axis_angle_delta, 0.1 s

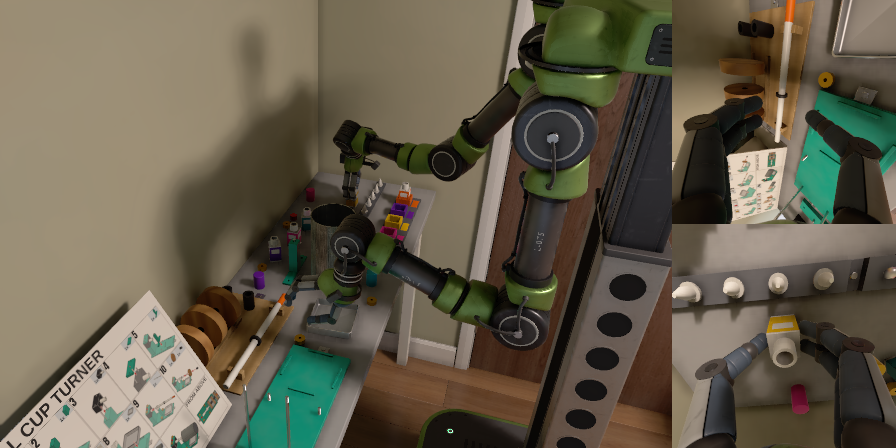R 587 -482 845, 0 2 -100, 1 100 2, 31, tips 0 -25 146, 12 24 147, -12 24 147. L 506 202 929, 71 0 -71, -71 0 -71, 47, tips 0 33 145, 12 -31 147, -12 -31 147. Base. Camera 157 1104 1751, 25 -81 -53, -95 -30 2

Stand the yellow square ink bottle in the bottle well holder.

right position: 0.0 0.0 0.1; gripper: 1.4; thumb: 0.0 0.3 0.0; index: 0.0 -0.4 0.0; middle: 0.0 -0.4 0.0
left position: 0.0 0.0 0.0; rotation: 0.16 0.99 0.02 0.1; gripper: 4.7; thumb: 0.0 0.0 0.0; index: 0.0 -0.1 0.0; middle: 0.0 -0.1 0.0
